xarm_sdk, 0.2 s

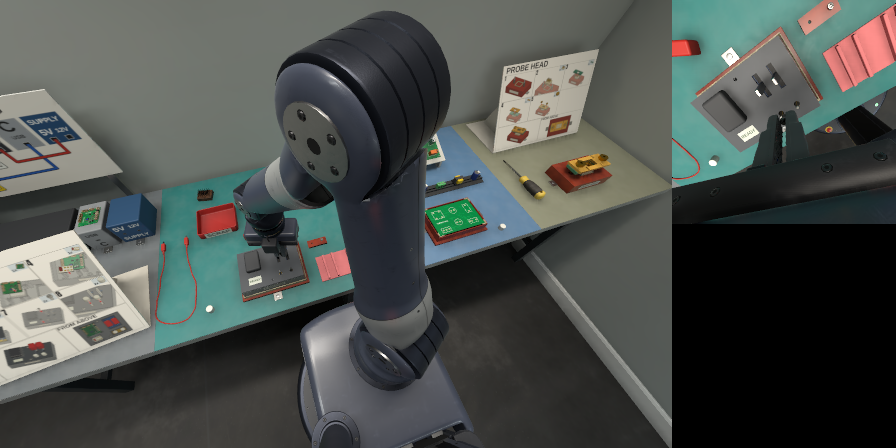R 343 176 132, 1 0 -100, -29 -96 0, 8. Base. Head -17 57. Camera 7 133 732, 52 -16 -84, -30 -95 0
arm.set_servo_cartesian([343.1, 176.4, 131.8, 179.9, -0.4, -16.6])
arm.set_gripper_position(59)
base.move(0.0, 0.0, 0.0)
head.move(-17.3, 56.9)

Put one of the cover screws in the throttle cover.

arm.set_servo_cartesian([329.8, 194.0, 133.4, 179.9, 0.1, 0.9])
arm.set_gripper_position(3)
base.move(0.0, -0.1, 0.0)
